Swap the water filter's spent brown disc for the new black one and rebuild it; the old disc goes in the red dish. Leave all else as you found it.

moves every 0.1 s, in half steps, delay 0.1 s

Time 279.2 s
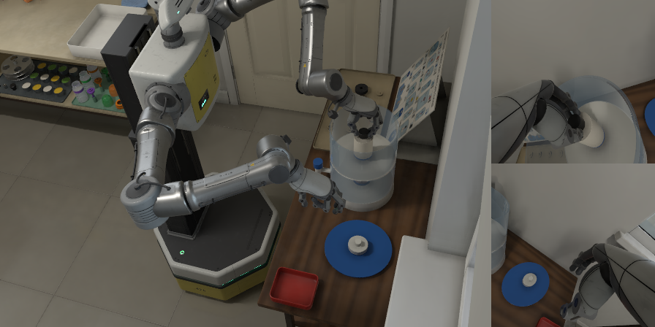C550 R507824472500600500595500468067t512509634i526592636m507593636r489543571e401780455 L547840548499600500403499476024t515471634i526432635m507430635r489454560e510750621

L500498506502384499500t501479494
L498498507502384499500t501478493i498509497m500507497
L498498507502384499500t501478493
L497498505502412499500t501478493
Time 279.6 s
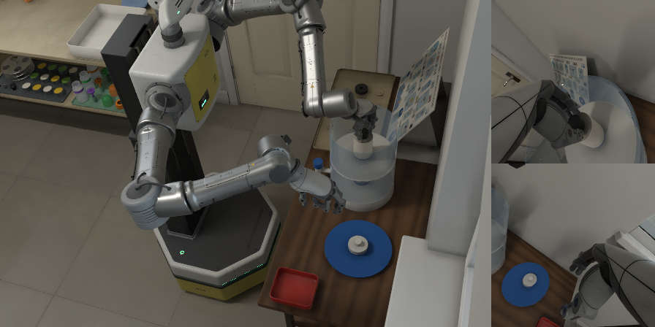C550 R508824473500600500595500468067t512509634i526592636m507593636r489543571e401780455 L547840549500600499444499417024t515472634i526433635m507431635r489454560e506756607

L497498505503458501500t501478493
Lt501478494
Lt501478494
L497498505500500500500t501478494
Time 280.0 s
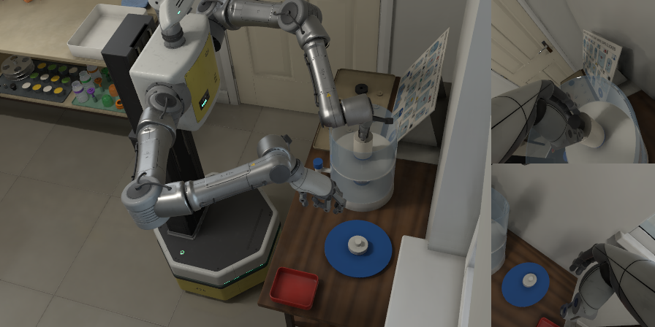C550 R508824473500600500595500468067t512509634i526592636m507593636r489543571e401780455 L547840549499600500481500402024t515471634i526433635m507430635r489454560e504764600

Lt501478494
Lt501478494
Lt501478494
Lt501478494
Lt500488497i499505499m500504499
L499498504499504498500t500499500i500501500m500501500
Lt500501500i500499500m500499500
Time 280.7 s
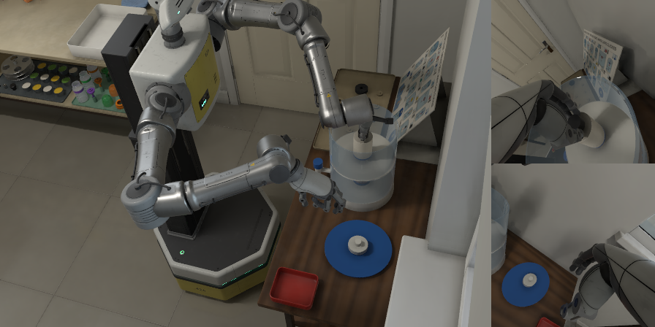C550 R508824473500600500595500468067t512509634i526592636m507593636r489543571e401780455 L547840549499600501481500402024t515472634i526433635m507430635r489454560e504765600

hold
L499498504500504500500t500500499i500499500m500499500
Li500499500m500498500
L499498503500524500500t500503500i500495500m500495500
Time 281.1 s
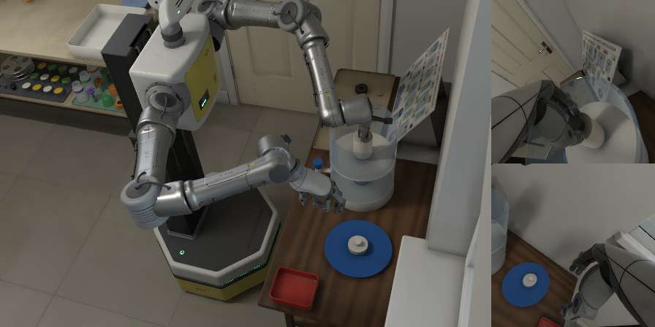C550 R508824473500600500595500468067t512509634i526592636m507593636r489543571e401780455 L547840549500600501479501402028t514475634i526431636m507429635r489454560e504764600

L499498503500568500500t499506500i500490500m500492500r500502505
L499496504497602499500t499507500i500489500m500492500r500501506
L497496505498616501500t499503500r500501507e522440577
L497498503498618501500i499497500r500501506
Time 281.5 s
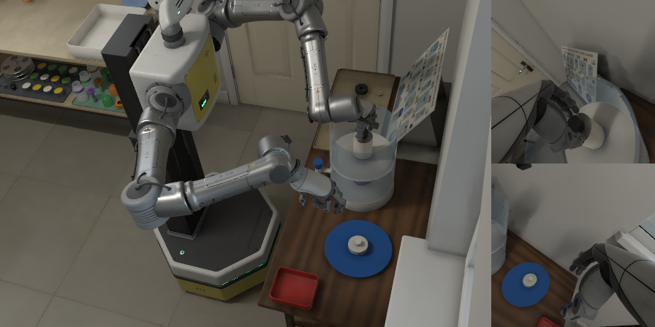C550 R508824473500600500595500468067t512509634i526592636m507593636r489543571e401780455 L547840549500600501442501419041t514479634i526422636m507421635r489455564e506757607

L496500501500618500500t500499500
L496498501498618501500t500499500r500501503e536480602
L497498503498618501500
L497498505496618501500e541510611
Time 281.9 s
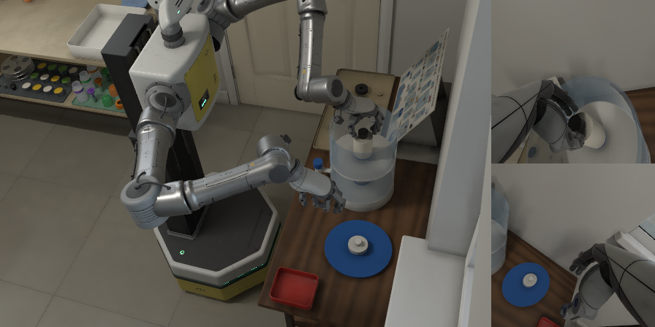C550 R508824473500600500595500468067t512509634i526592636m507593636r489543571e401780455 L547840549501600502400501499044t514480634i525419636m507419635r489456571e514748631

L497498503497618503500
L497498505497612503500e529522587
L497500505496604501500
L497500503496594501500e493484517
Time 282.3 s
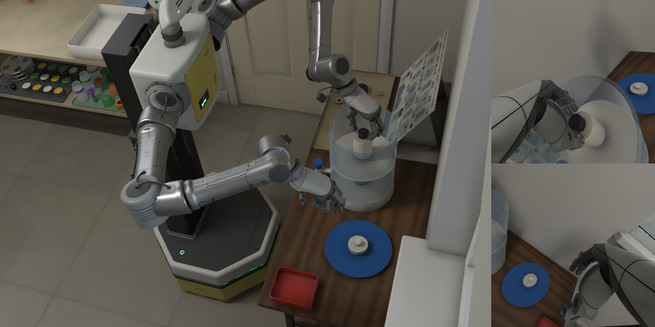C550 R508824473500600500595500468067t512509634i526592636m507593636r489543571e400780455 L547840549500600502424499565044t514479634i525419636m507419635r489457571e519751646

L501498502498580501500e484474489
L502492499498566501500e504508501
L498496501498558501500e537568530
L497500505498556501500e554610543
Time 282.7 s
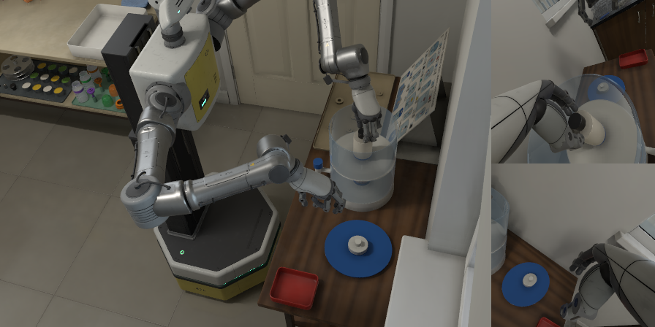C550 R507824472500600500595500468067t512509634i526592636m507593636r489543571e400780455 L547840548501600501477499597044t514479634i525419636m507419635r489457571e521753651

L500500506500566500500e556646536
L502498506501584502500e547656501
L499498504501600502500
L497498503501610502500
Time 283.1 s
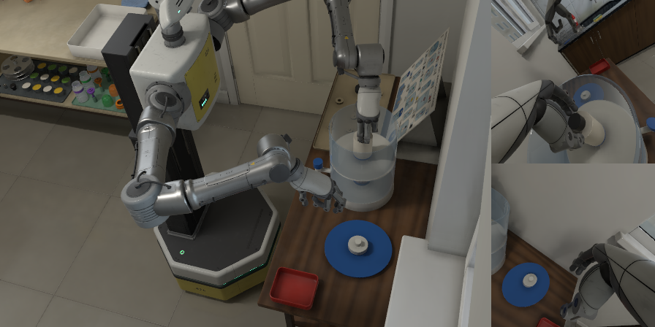C550 R508824473500600500595500468067t512509634i526592636m507593636r489543571e400780455 L547840549501600500520499598044t514479634i525419636m507419635r489457571e528774655

L494498502501616502500
L497500503501618502500e474538353
L497500503503602501500
L495498504504558501500
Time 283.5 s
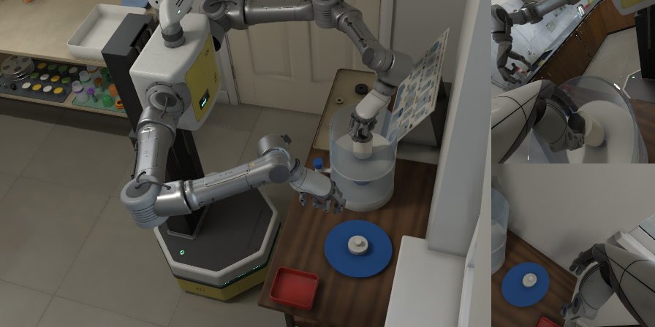C550 R508824473500600500595500468067t512509634i526592636m507593636r489543571e400780455 L547840549500600498585501553044t514479634i525419636m507419635r489457571e528788636

L496498506504520499500
hold
hold
L497500503
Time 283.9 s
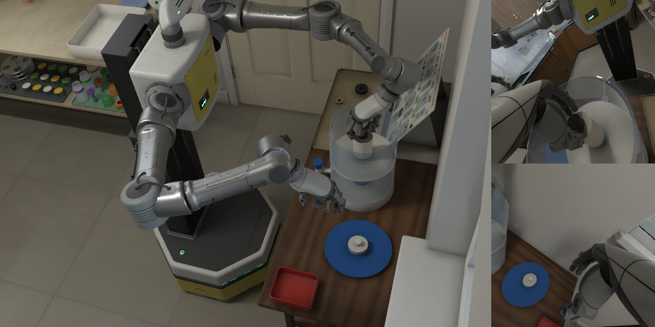C550 R508824473500600500595500468067t512509634i526592636m507593636r489543571e400780455 L547840549499600499595501530044t514479634i525419636m507419635r489457571e525789626

Lt500499500i500502500m500501500
L496500499t501496500i500505500m500504500
Lt501495500i500506500m500505500
L496500501i500506500m500505500
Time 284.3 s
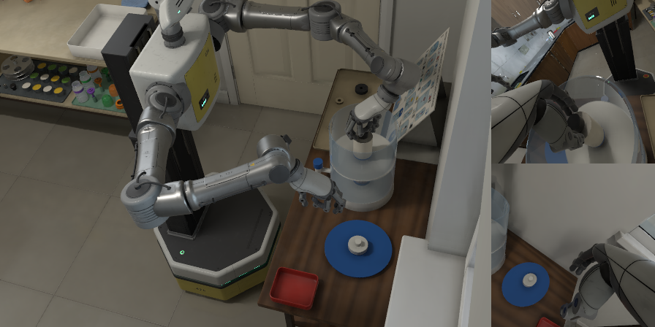C550 R508824473500600500595500468067t512509634i526592636m507593636r489543571e400780455 L546840549500600500595500530039t514477634i525423636m507421635r489457571e525789625

Lt501496500i500506500m500505500
Lt501496500i500506500m500505500
Li500506500m500505500
Lt500499500i500503500m500505500
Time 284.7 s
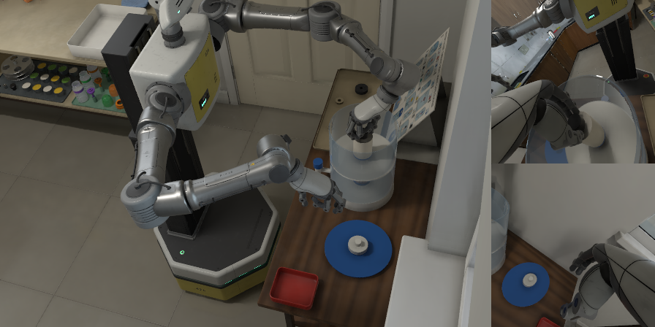C550 R508824473500600500595500468067t512509634i526592636m507593636r489543571e400780455 L546840548500600500595500530028t515473634i525429636m507428635r489457571e525789625

Lt500501500i500501499m500505500
Lt500497500i500504499m500501500
L499498504t501488498i499507498m499504498r500500498
L499498504500498500500t502483496i499510498m499506497r500500497
Lt501484496r500500497
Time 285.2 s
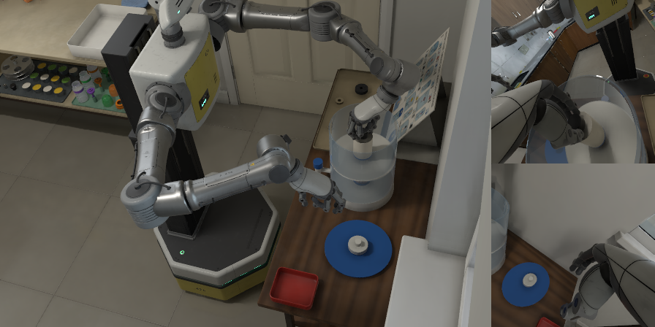C550 R508824473500600500595500468067t512509634i526592636m507593636r489543571e400780455 L546840548500600500595500531025t515471634i526431636m507430635r489456569e525789625

L499496503500496500500t501484496i499511497m500508497r500500497
L499496503500492500500t501484496i498511497r500500497
L499496503499460498500t501484496r500500497
L499496503499418498500t501482495i497512496m500508497r500499497e527488601
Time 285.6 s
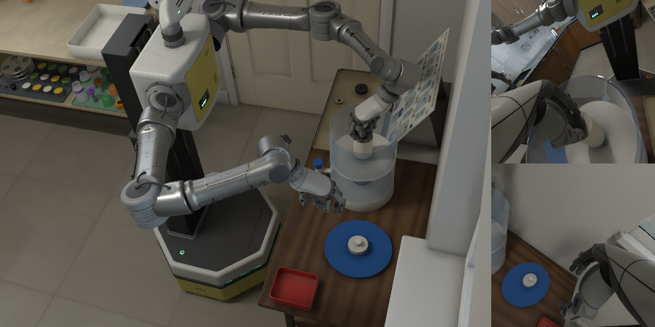C550 R508824473500600500595500468067t512509634i526592636m507593636r489543571e400780455 L546840548500600500593500536024t515471634i526431636m507431635r489456566e525789626

L497496505498390501500t502480494i498513496m499509497r500499497
L497496505498382501500t502478493m499509496r500499497e513450616
L497496503497388499500t502478493i498513496r500499497
L496496501497396499500t502478493m500509496
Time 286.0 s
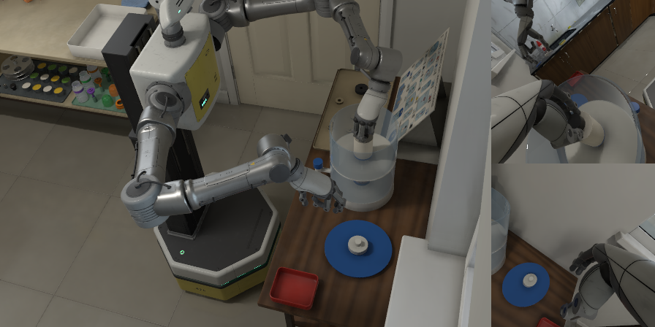C550 R508824473500600500595500468067t512509634i526592636m507593636r489543571e400780455 L547840548501600502535498594023t515471634i527432636m506432635r489455562e529779652

L496496501496406499500t502478494r500499499e471384520
L496496501496420499500t502478493i497513496r500499499e451356479
L497496503497432499500t502478493m500508497e442366452
L497496503499436498500t502477493
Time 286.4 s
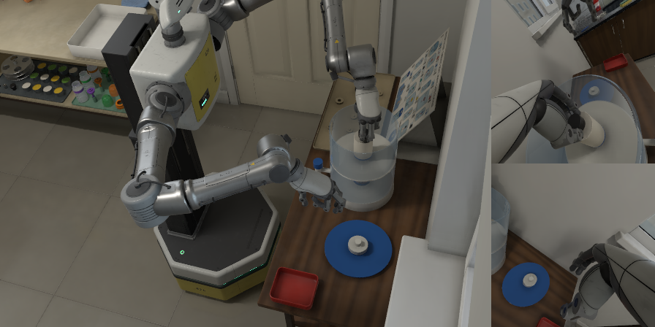C550 R508824473500600500595500468067t512509634i526592636m507593636r489543571e400780455 L547840548500600501482499598023t515471634i526432636m507432635r489454560e524760654

L495498504499428498500t502478493
L497498503497416499500t502478493
L499498503497406499500t502478493e499506465
L499496503499396498500t502478494
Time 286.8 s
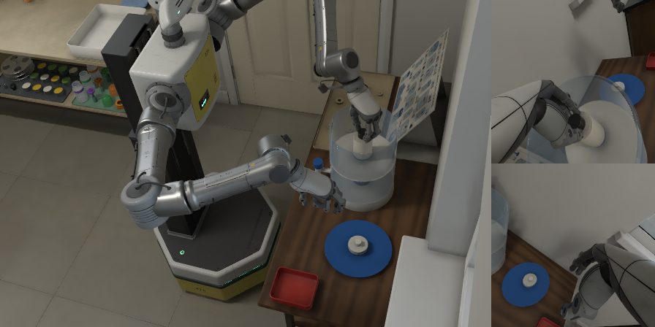C550 R508824473500600500595500468067t512509634i526592636m507593636r489543571e401780455 L547840548500600500434500575023t515471634i526432636m507432635r489454560e519750649

L500496500501386497500t502478494e472486404
L500496500502382499500t502478494
L500496500502382499500t502478493e458498381
L499496503504382499500t502477493
